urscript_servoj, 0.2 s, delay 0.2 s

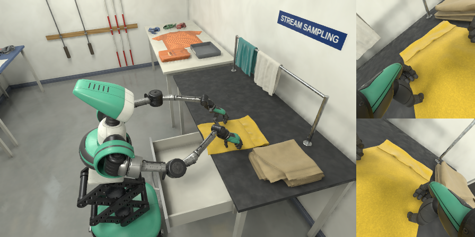R joints 83 14 -51 57 35 -68 39, 759 -92 818, 3 11 -99, 100 -7 2, 44, tips 15 17 124, 21 76 126, 4 76 125, -13 77 122, -28 79 109. L joints 101 20 -89 46 78 -49 24, 782 131 820, 1 -10 -99, -99 12 -3, 44, tips 15 -18 124, 21 -77 125, 4 -77 125, -12 -77 122, -28 -79 109. Torso joints 142. Base. Camera 252 -967 1830, 16 77 -62, 96 -25 -7
servoj([1.4430, 0.2380, -0.8930, 0.9918, 0.6077, -1.1922, 0.6749]) # right
rq_move(137) # right
set_thumb([0.015, 0.017, 0.124]) # right
set_index([0.021, 0.076, 0.126]) # right
set_middle([0.004, 0.076, 0.125]) # right
set_ring([-0.013, 0.077, 0.122]) # right
set_little([-0.028, 0.079, 0.109]) # right
servoj([1.7650, 0.3496, -1.5449, 0.7965, 1.3571, -0.8615, 0.4185]) # left
rq_move(139) # left
set_thumb([0.015, -0.018, 0.124]) # left
set_index([0.021, -0.077, 0.125]) # left
set_middle([0.004, -0.077, 0.125]) # left
set_ring([-0.012, -0.077, 0.122]) # left
set_little([-0.028, -0.079, 0.109]) # left
set_torso([0.142])
set_base([0.000, 0.000, 0.0000])

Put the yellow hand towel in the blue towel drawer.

servoj([1.4399, 0.2300, -0.8949, 0.9736, 0.6051, -1.1789, 0.6718]) # right
set_index([0.020, 0.076, 0.125]) # right
set_middle([0.004, 0.077, 0.125]) # right
servoj([1.7523, 0.3380, -1.5423, 0.7757, 1.3570, -0.8511, 0.4086]) # left
set_little([-0.027, -0.079, 0.109]) # left
set_base([0.000, 0.000, -0.0001])
